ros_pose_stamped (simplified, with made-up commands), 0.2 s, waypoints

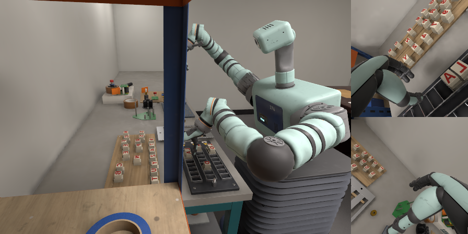R 468 -339 324, 0 0 -100, 100 0 0, 81, tips 13 -10 103, 18 89 104, 3 90 105. L 493 70 69, -4 -1 -100, -100 3 4, 34, tips 13 -16 104, 18 -62 105, 3 -63 105. Base. Camera 637 689 470, -14 -92 -37, -99 15 2
right_pose: {position: {x: 0.4677, y: -0.3393, z: 0.3237}, orientation: {x: -0.707, y: -0.707, z: 0.000, w: 0.001}}
right_gripper: {position: 0.0806}
right_thumb: {thumb_x: 0.0126, thumb_y: -0.0103, thumb_z: 0.1033}
right_index: {index_x: 0.0178, index_y: 0.0890, index_z: 0.1043}
right_middle: {middle_x: 0.0034, middle_y: 0.0896, middle_z: 0.1053}
left_pose: {position: {x: 0.4928, y: 0.0699, z: 0.0690}, orientation: {x: 0.698, y: -0.716, z: -0.009, w: 0.016}}
left_gripper: {position: 0.0336}
left_thumb: {thumb_x: 0.0126, thumb_y: -0.0163, thumb_z: 0.1042}
left_index: {index_x: 0.0176, index_y: -0.0622, index_z: 0.1052}
left_middle: {middle_x: 0.0032, middle_y: -0.0627, middle_z: 0.1052}
base: {forward: 0.0000, left: 0.0000, turn_left: 0.000}

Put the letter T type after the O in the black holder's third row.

right_pose: {position: {x: 0.4677, y: -0.3397, z: 0.3235}, orientation: {x: -0.707, y: -0.707, z: 0.001, w: 0.002}}
left_pose: {position: {x: 0.5436, y: 0.1025, z: 0.0685}, orientation: {x: 0.701, y: -0.713, z: -0.013, w: 0.019}}
left_thumb: {thumb_x: 0.0127, thumb_y: -0.0156, thumb_z: 0.1042}
left_index: {index_x: 0.0175, index_y: -0.0623, index_z: 0.1052}
left_middle: {middle_x: 0.0033, middle_y: -0.0623, middle_z: 0.1052}
